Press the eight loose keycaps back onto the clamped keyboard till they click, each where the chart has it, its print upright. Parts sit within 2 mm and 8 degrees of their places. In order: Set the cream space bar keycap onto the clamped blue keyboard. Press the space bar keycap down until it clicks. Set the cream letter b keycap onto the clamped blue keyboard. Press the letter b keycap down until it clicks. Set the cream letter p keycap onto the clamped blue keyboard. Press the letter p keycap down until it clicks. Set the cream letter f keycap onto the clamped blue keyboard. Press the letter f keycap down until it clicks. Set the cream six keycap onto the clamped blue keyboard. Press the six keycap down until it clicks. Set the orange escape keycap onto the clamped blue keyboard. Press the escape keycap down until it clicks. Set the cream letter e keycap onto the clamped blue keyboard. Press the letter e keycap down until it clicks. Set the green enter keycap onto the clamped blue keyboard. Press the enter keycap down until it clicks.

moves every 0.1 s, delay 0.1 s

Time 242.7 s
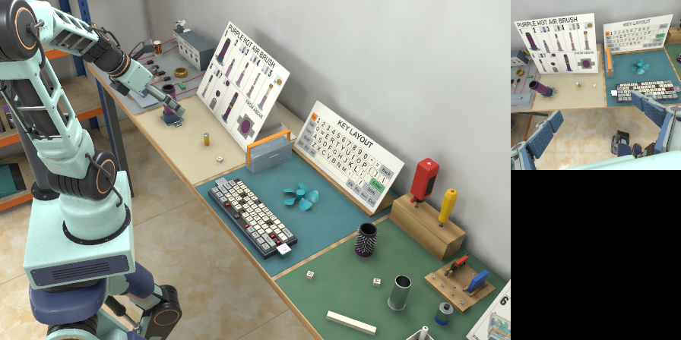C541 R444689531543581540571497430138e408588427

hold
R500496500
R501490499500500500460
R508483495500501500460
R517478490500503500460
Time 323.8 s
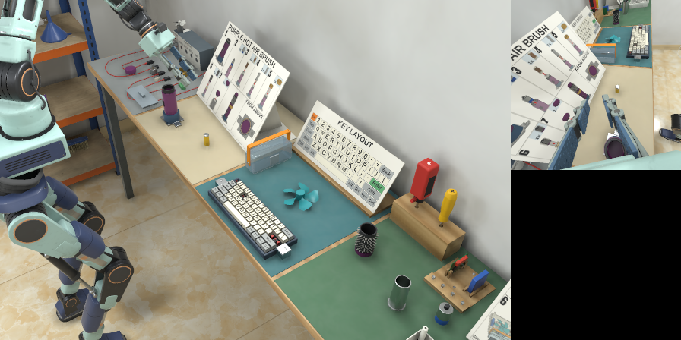C541 R446720619564570468455500411032e360607595

R472508555501492501500
R473515554500492501500
R473521552500493501500
R476530547501494501500
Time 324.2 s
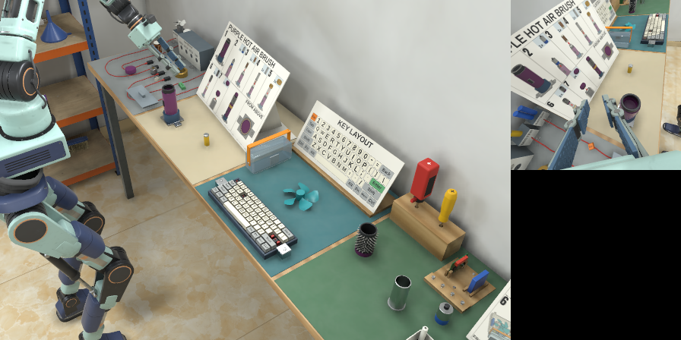C541 R433725643566571475465500406032e356613602

R479538542501494501500
R485541530501495500500e492532525
R490539519501496500500e493529520
R495532510e497523514
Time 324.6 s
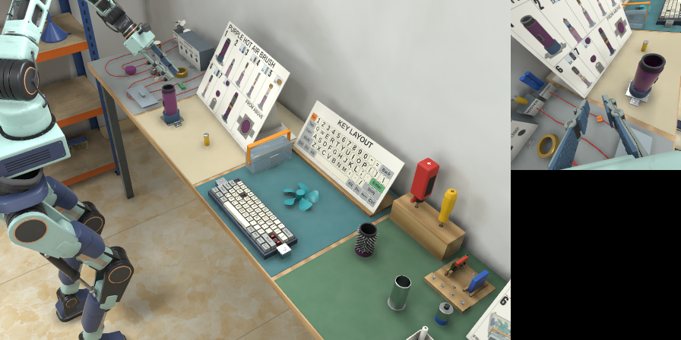C541 R425741659567571480472500404032e354627614

R498525505
R500517502
R500510500
R501504500
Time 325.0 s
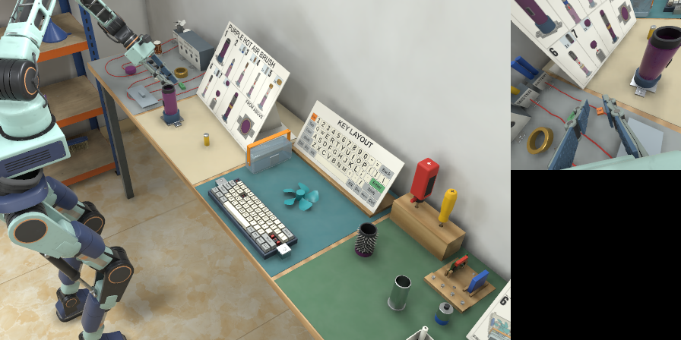C541 R424751661567572481473500404032e353635618

hold
hold
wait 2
R500504500
R500508499
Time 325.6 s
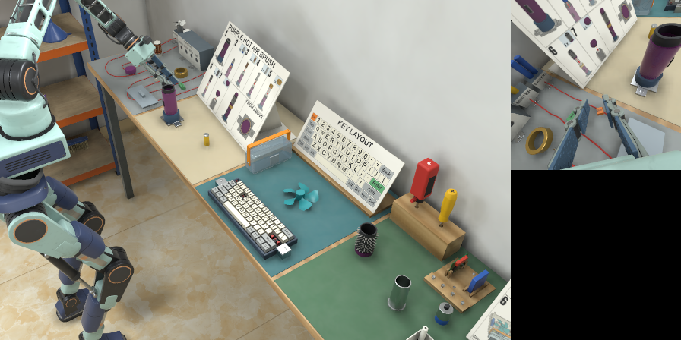C541 R424751661567572482473500404032e353636619

R500511499
R500511500500499500500
R499511500
R499511499
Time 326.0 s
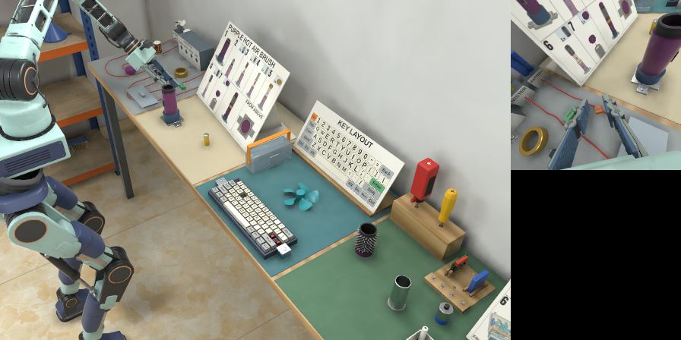C541 R424755660567572482474500404032e353639620

R500509500
R501505501
R500502500
hold
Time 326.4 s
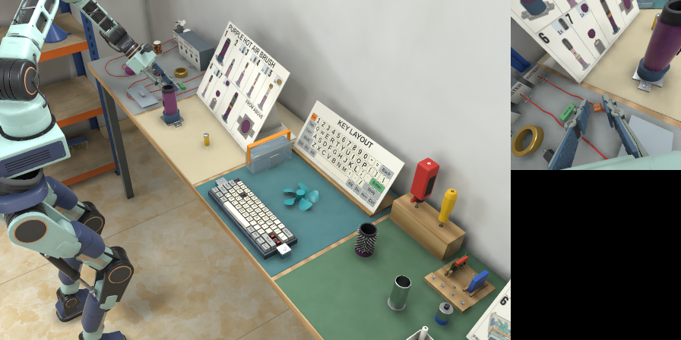C541 R424759661567572482474500403032e353641621

R500501500500500500475
R500500500
hold
hold
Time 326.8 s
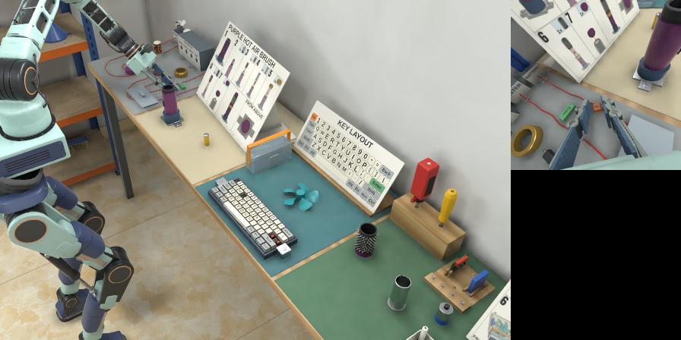C541 R424759660567572482474500403021e353641621

hold
hold
hold
hold
R500497500
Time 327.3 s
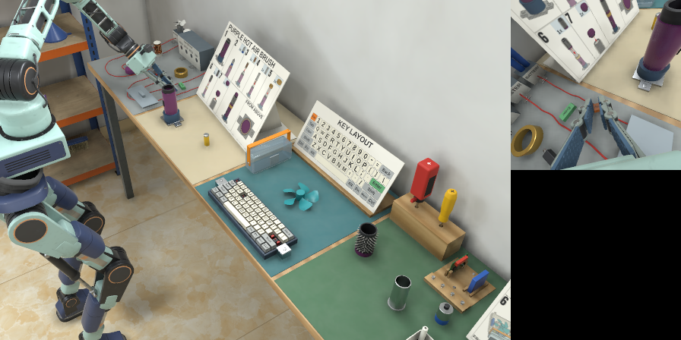C541 R424759660567572482474500403014e353641621

R500492499
R501482498
R502472497
R504462492500499501500
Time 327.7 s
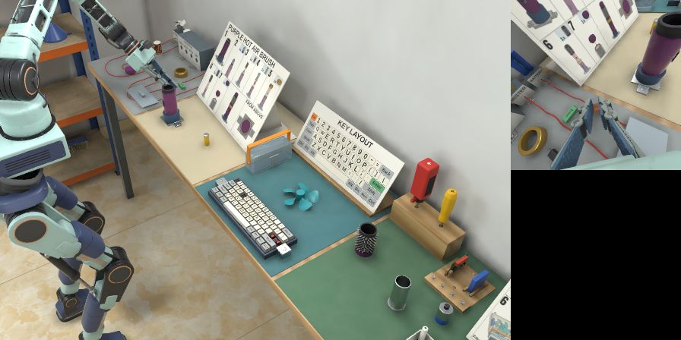C541 R424754660567572482474501403014e353638620

R508455485499497500500
R513453475499495500500
R516457466500494500500e498457467
R520464458500493500500e497459464
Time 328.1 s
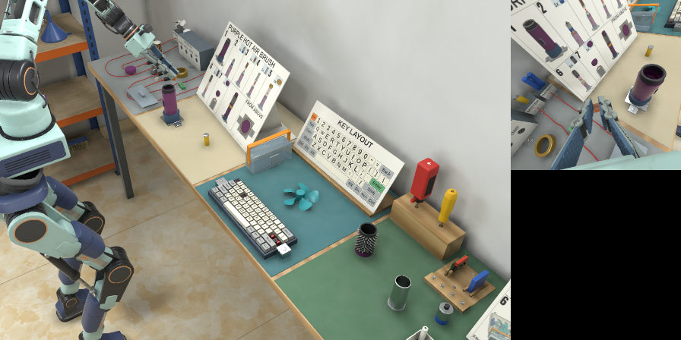C541 R428735652568572487480500402014e354622610

R522471454499492499500
R525479451499491499500
R526485448499491500500
R526491446500491500500
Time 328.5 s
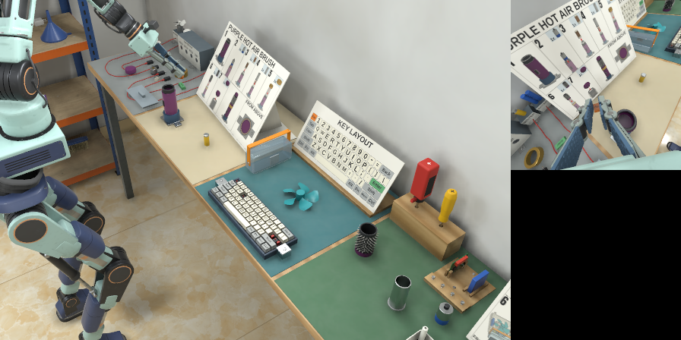C541 R439723631569572496494500400014e353606594

R525496447500491500500e498488483
R522500452499492500500e506491485
R519501457499493500500e523489475
R519501460499493500500e531488467
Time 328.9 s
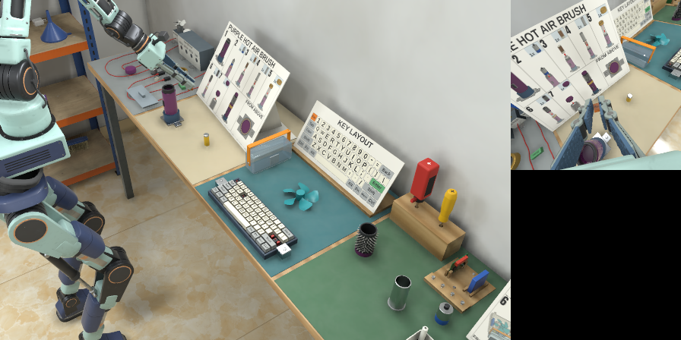C541 R449721610569572505507500400014e355599584

R519500461499492500500e530490465
R518499463500492500500e527492465
R517499465500493500500e525494464
R516500469500494500500e523496464
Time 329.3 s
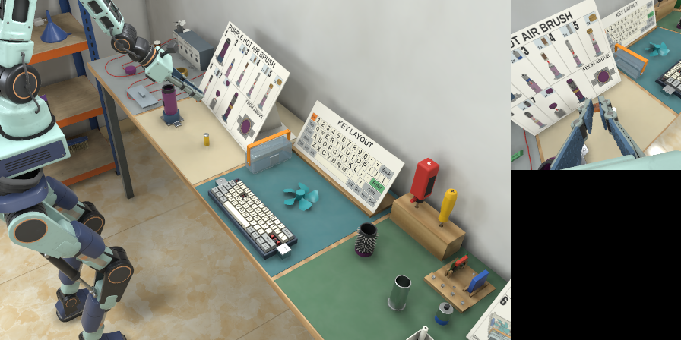C541 R457721593568572512518500402014e368594570

R515500471500494499500e521498463
R514499472500494499500e518499463
R514499472500495500500e516500463
R514500471500495500500e515501461
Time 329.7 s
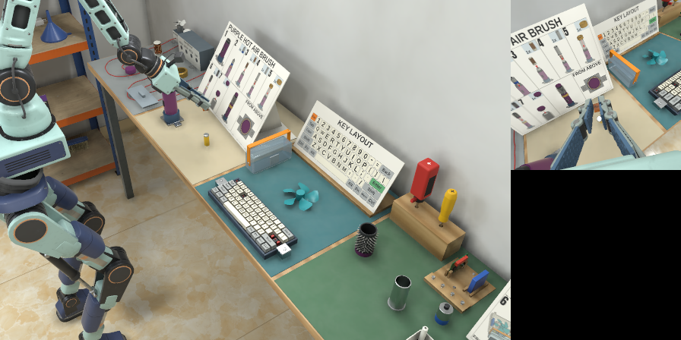C541 R463721581567572518526500404014e377593554

R515500470500495500500e513502460
R515500470500495500500e511504459
R515501468500494500500e510506456
R516502465500494500500e509509451
